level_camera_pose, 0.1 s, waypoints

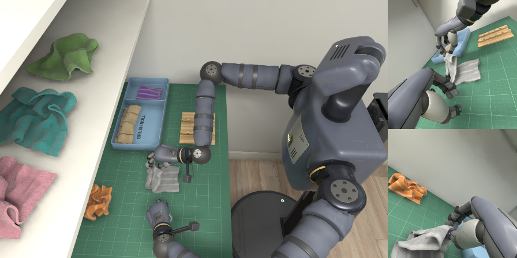R -156 954 583, -48 87 11, -85 -49 19, 0, tips 15 41 123, 23 56 125, 7 57 125, -10 43 56, -22 42 51. L -101 988 402, 6 93 36, 41 31 -86, 16, tips 15 -31 125, 24 -62 125, 6 -62 125, -10 -40 66, -21 -39 59. Base. Camera 1840, 0 78 63, 100 0 0
R461738396452587511415451519000t500500500i500500500m500500500r500500500l500500500 L475747350506593536541531414016t500500500i500500500m500500500r500500500l500500500 B500500500

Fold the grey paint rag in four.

R463740396454588511414453521000t501507498i499496498m500496498 L475747351506593537541531414018t500501500i500499500
